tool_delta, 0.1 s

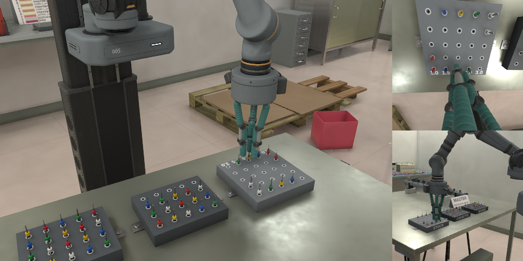R 123 427 720, -1 100 1, -29 0 -96, 15. Camera 484, -1 46 89, 100 1 0

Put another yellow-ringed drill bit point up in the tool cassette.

R500500512500501500500
